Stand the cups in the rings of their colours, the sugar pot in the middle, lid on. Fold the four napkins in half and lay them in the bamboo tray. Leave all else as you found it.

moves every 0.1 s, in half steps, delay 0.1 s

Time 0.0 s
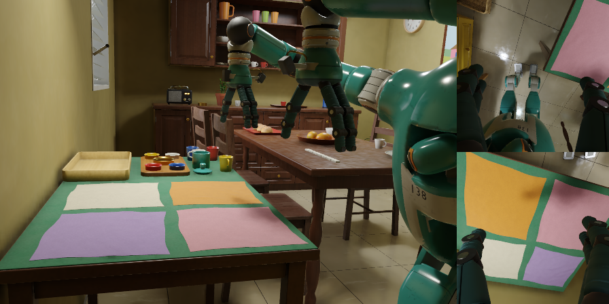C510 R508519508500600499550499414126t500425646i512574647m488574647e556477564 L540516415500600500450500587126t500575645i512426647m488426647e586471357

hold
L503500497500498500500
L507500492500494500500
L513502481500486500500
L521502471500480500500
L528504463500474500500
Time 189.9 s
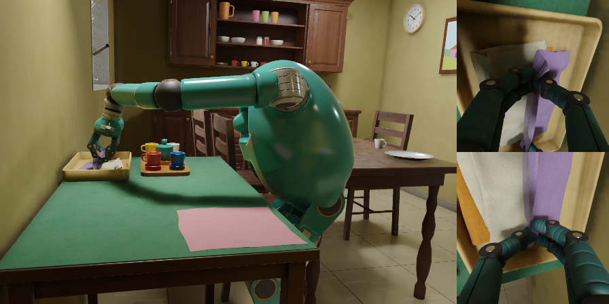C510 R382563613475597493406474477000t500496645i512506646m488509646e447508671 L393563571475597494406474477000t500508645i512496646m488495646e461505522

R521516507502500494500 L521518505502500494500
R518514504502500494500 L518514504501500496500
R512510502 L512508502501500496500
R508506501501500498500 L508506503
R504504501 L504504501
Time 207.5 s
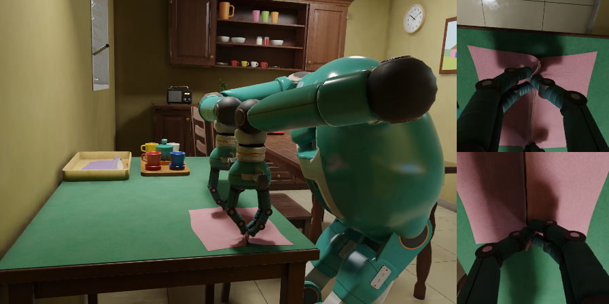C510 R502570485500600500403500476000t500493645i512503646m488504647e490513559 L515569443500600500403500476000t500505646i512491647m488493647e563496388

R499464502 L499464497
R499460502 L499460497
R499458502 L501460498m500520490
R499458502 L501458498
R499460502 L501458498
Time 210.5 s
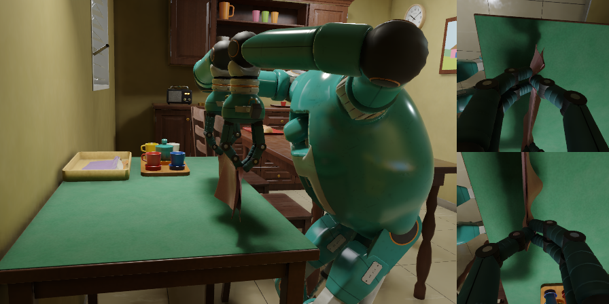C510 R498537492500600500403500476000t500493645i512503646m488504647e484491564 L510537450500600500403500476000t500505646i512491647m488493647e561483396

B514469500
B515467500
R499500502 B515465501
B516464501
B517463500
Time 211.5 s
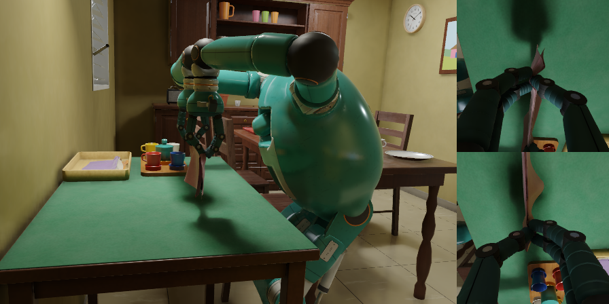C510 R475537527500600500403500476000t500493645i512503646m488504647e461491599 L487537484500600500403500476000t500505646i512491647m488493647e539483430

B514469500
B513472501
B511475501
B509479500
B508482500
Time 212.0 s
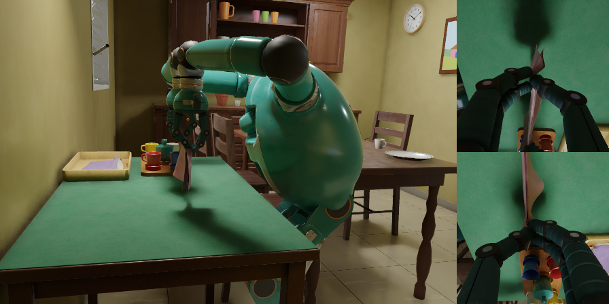C510 R465537542500600500403500476000t500493645i512503646m488504647e451491613 L477537499501600500403501476000t500505646i512491647m488493647e529483445

B506486500
B504491500
B502496500
hold
hold
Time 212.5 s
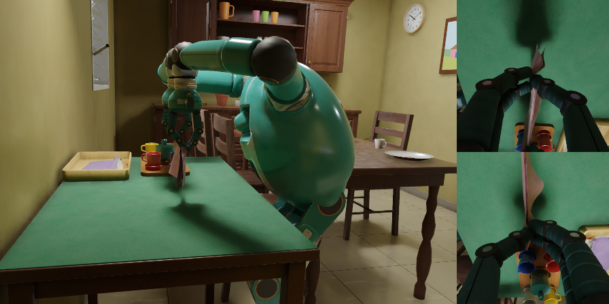C510 R461537548500600500403500476000t500493645i512503646m488504647e447491619 L473536506501600500403501476000t500505646i512491647m488493647e525483451

hold
hold
R500500500 L500500500
hold
hold
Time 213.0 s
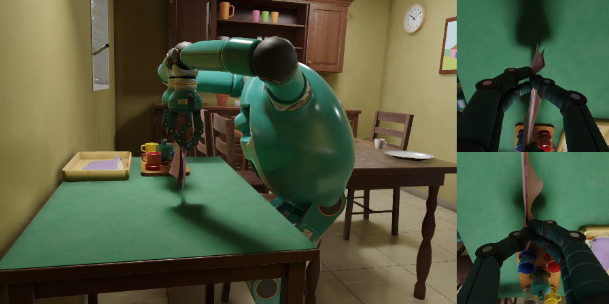C510 R461537548500600500403500476000t500493645i512503646m488504647e447491619 L473537505501600500403501476000t500505646i512491647m488493647e525483451

hold
L500500500
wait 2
R493500502 L494500500
R485498501 L485500499
R468498501499500502500 L468498500499500502500
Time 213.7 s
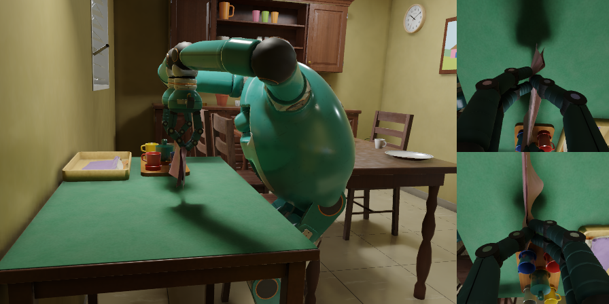C510 R461537547500600500403500476000t500493645i512503646m488504647e447491619 L473537505501600500403501476000t500505646i512491647m488493647e524483451

R453496501 L451496500
R440496502499500502500 L439496500499500504500
R432496502499500504500 L430496501499500504500
R427494502 L423494501499500504500
R427494502501500504500 L424496499499500504500
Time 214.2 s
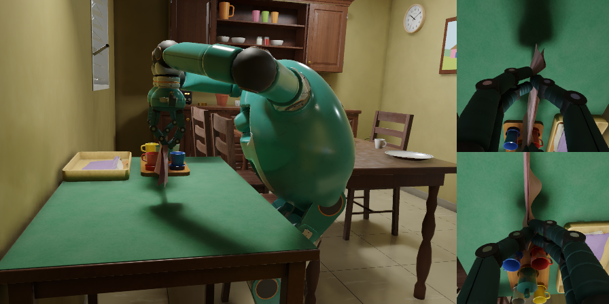C510 R447536548498600499403498476000t500493645i512503646m488504647e447490621 L459536505498600500403498476000t500505646i512491647m488493647e513489454

R425494501 L424496499498500506500
R428494500499500504500 L426496500
R427494502498500506500 L425494501499500504500
R427496502 L425494501498500506500
R427496502499500504500 L423494501498500506500
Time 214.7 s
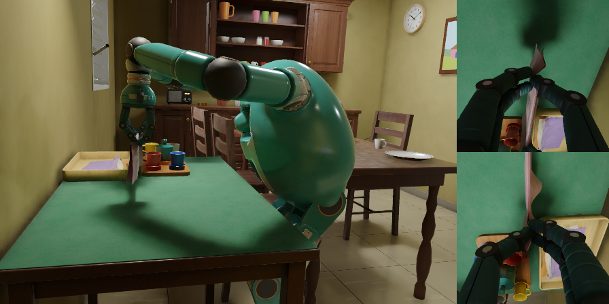C510 R427534548495600499403495476000t500493645i512503646m488504647e447489620 L438534506496600499403496476000t500505646i512491647m488493647e498493461

R429494503499500504500 L425496501498500506500
R432494512500500506500 L430498512498500506500
R439496523499500508500e500488506 L437496523497500508500
R444498540499500510500 L444496538498500512500
R448498552496500511500 L451498551498500512500
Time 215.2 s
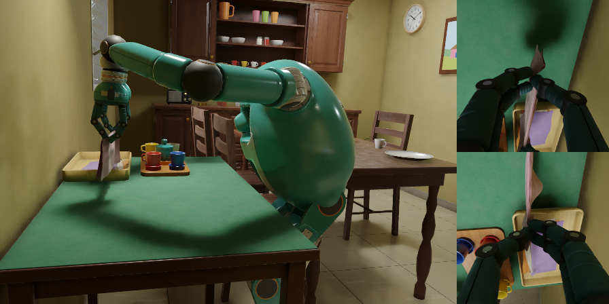C510 R409533550491600498403491476000t500493645i512503646m488504647e448486617 L419533508491600498403491476000t500505646i512491647m488493647e486494472

R454502558496500511500 L457500557496500511500
R457500561497500514500 L457500561495500513500
R457500563497500514500 L457500563497500514500
R457500563498500512500 L457500561497500514500
R457500561498500512500 L457500561497500514500
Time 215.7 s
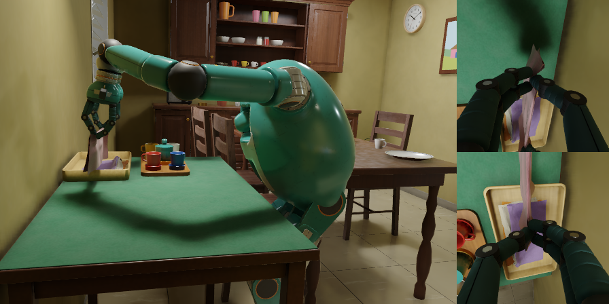C510 R396533566479598495405479477000t500493645i512503646m488504647e444488633 L406533524480598495405479477000t500505646i512491647m488493647e476494483

R457500561496500511500e496498560 L457502561498500512500
R457500563496500511500 L457500561498500512500
R459500564498500512500 L459500562497500514500
R457500563498500512500 L459500562497500514500
R457500561498500512500 L457502561496500511500
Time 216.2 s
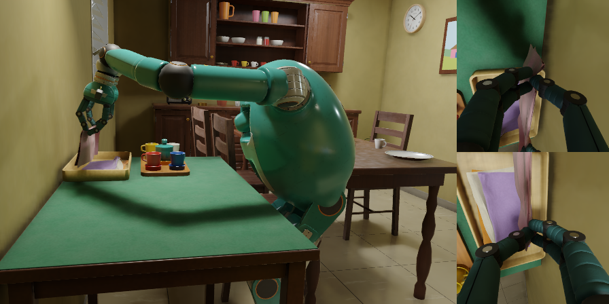C510 R384533583469595492408468478000t500493645i512503646m488504647e443488648 L394533541469595492408468478000t500505646i512492647m488493647e468494498

R457502561498500512500 L457500561496500511500
R457500563496500511500 L457500561497500514500
R459500562496500511500 L458500560497500514500
R461502558498500512500 L459504558498500512500
R466510549499500510500e508502532 L466508549499500510500
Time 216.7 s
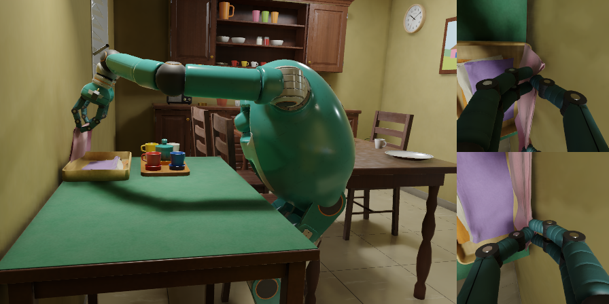C510 R372533600458590489412457479000t500493645i512503646m488504647e445491661 L382533558459590489412457479000t500505646i512492647m488493647e463493516

R472516539498500506500 L472514537497500508500
R481522523499500504500 L482522521
R490530511 L490530509
R495532502 L496536501
R498534499501500498500 L496534499
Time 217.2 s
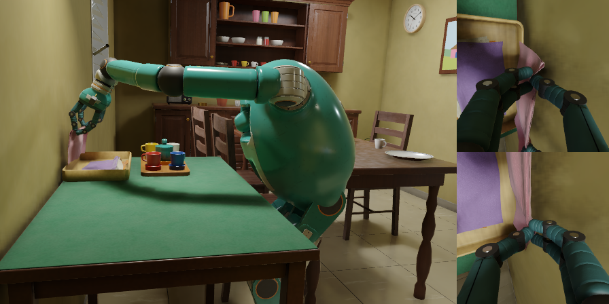C510 R365538609453588488415452479000t500493645i512503646m488504647e446493667 L375538567454588488414453479000t500505646i512492647m488493647e462494528

R500534500501500496500 L500534500501500498500
R504532501501500496500 L504534499501500496500
R509530503502500494500 L510532501502500494500
R513530505502500494500 L514528503503500492500
R517526506503500492500 L518526504503500492500
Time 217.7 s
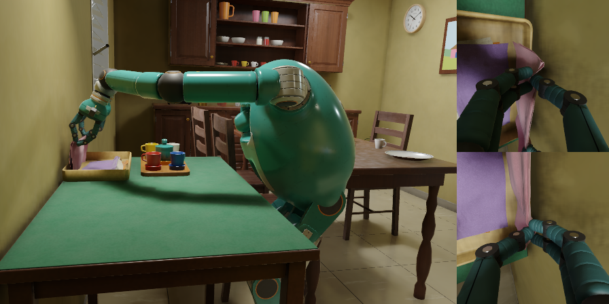C510 R366547609456589489413455479000t500493645i512503646m488504647e446497666 L376547567456589489413455479000t500505646i512492647m488493647e462499529

R519526507503500491500 L520526505503500492500
R520524505501500490500 L520524503501500490500
R521524505501500492500 L522524503501500490500
R523522508503500492500 L521524505503500491500
R523522506503500491500 L523522506503500491500
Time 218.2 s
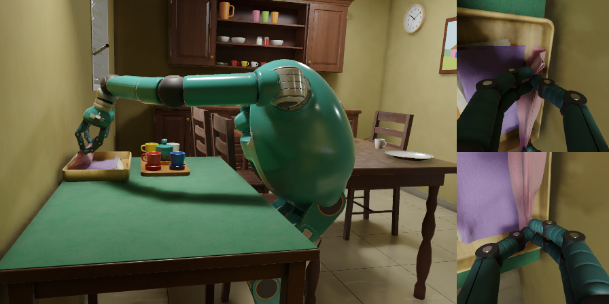C510 R371554610463593491410462478000t500493645i512503646m488504647e446500667 L382554568464593491410462478000t500505646i512492647m488493647e462502527

R523524506501500490500 L524522504501500490500
R523524506501500490500 L524522504501500492500
R523520506503500491500 L523522506501500492500
R523520506503500492500 L524520504503500491500
R525520507503500492500e503500510 L526520505503500491500
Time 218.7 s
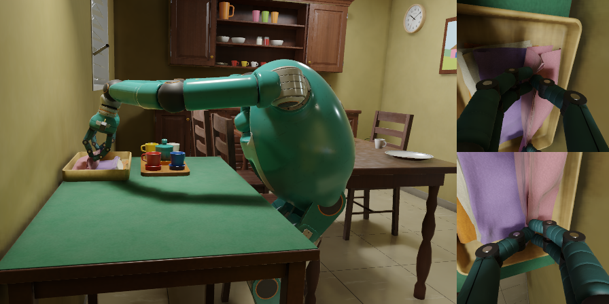C510 R378560612472596493407471477000t500493645i512503646m488504647e447502669 L388560570471595493407470478000t500505646i512492647m488493647e462506526

R527520507503500492500 L526520505503500492500
R523516506501500492500 L523518506500500494500
R521516507501500492500 L520514505500498494500
R513510505 L516510503502500494500
R508506503501500496500 L510508501501500496500
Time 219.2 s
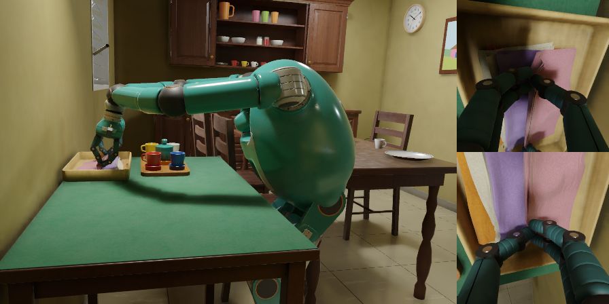C510 R384565614478597495405478477000t500493645i512503646m488504647e447503671 L395565571478597494405477477000t500505646i512492647m488493647e463509524

R504504501
R502502501
hold
hold
R502500501 L503500499
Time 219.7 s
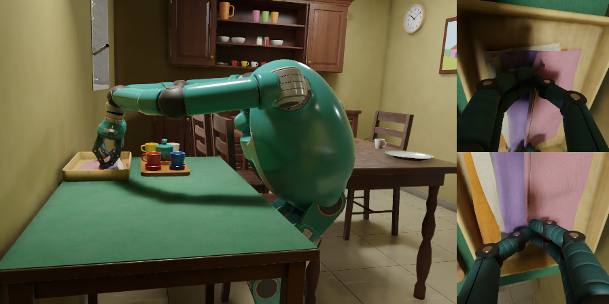C510 R386566614480598495405479477000t500493645i512503646m488504647e447503671 L396566572480598495405479477000t500505646i512492647m488493647e463509524

R506500502 L506500500501500498500
R509500503 L510502501
R511500504501500498500t500521488i500484492 L513502500501500498500t500476485m500519490
R511502504501500496500t500513492i500492495m500489493 L511500500501500496500t500485491i500512494m500512494
R509502503t500498498i500507499m500505498 L508500501t500503497i500498498m500497498
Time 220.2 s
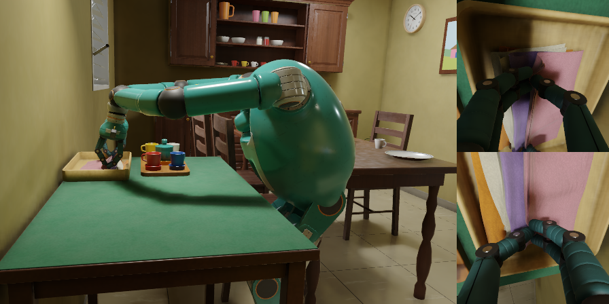C510 R388566614481598495405480477000t500493645i512503646m488504647e448503673 L398566572481598495405481477000t500505646i512492647m488493647e463510523

R507500505501500496500t500486501i500517501m500516500 L508500501501500496500t500515500i500488500m500487500
R505498504502500494500t500484502i500518502m500518501 L506498500501500496500t500518501i500486501m500485501
R506498500t500487502m500514501 L506498502501500496500m500488501
R506500500501500496500t500495500i500506500m500506500 L506498502501500496500t500506500i500495500m500495500
R506500502501500496500t500499500 L506498502502500494500t500501500i500499500
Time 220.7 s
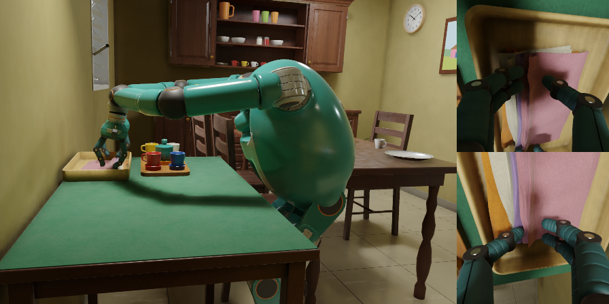C510 R390566615484599496404484476025t500478645i512521647m488521647e448503673 L400566572485599496404484476026t500522646i512479647m488479647e463510522

R506498502501500496500 L506498502
R506498502499500496500 L506500502499500496500
R506498502499500496500 L506500502499500496500
R506496502502500494500 L506496502501500496500
R504490501 L506490500501500496500
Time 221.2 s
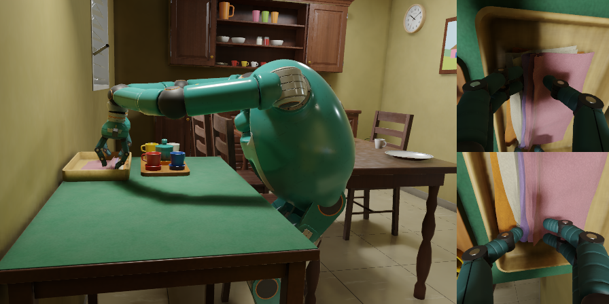C510 R392566616488599497404488476027t500478645i512522646m488521646e448503673 L402566573489599497404488476027t500523646i512479647m488479647e463510523

R503482499501500498500 L503482499
R500474500501500498500 L500474500501500498500
R499470502 L500470500
R500470500501500498500 L500470500501500498500
R502470501 L500468500501500496500
